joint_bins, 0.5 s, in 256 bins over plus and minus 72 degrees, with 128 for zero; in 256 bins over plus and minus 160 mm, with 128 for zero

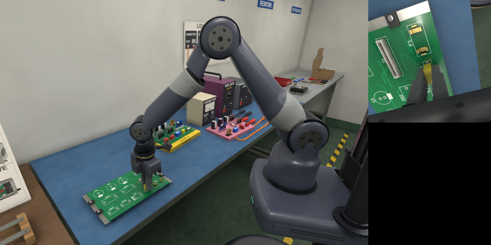R joints -9 51 85 0 44 131, 532 75 37, 1 0 -100, -85 53 -1, 11. Torso joints 493. Base. Camera 285 620 540, 19 -89 -41, -98 -21 1

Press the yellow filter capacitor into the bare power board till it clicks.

129 130 129 128 125 127 0 128 128 128 128
